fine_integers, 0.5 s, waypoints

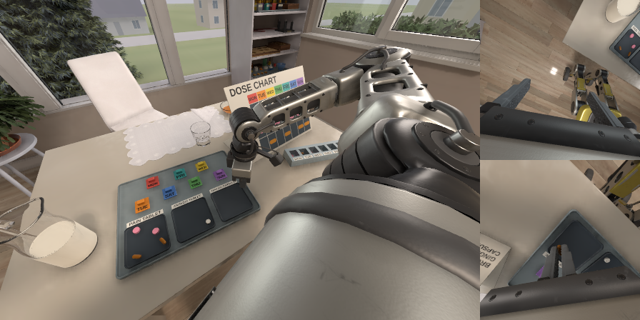R 286 -290 827, 0 0 -100, -55 83 0, 8. L 221 337 1107, 0 0 -100, 0 -100 0, 110. Base. Head -48 46. Camera 94 -60 1234, 47 -52 -72, -74 -67 0
28636,-29036,82701,-9017,30060,10,774,22142,33706,110738,31401,-7,14,11000,0,0,0,-8394,7997

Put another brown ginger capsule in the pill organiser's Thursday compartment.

21563,-47335,82671,-11918,29126,-77,551,22139,33717,110740,31412,-4,19,11000,7,-6,-3,-8386,7997
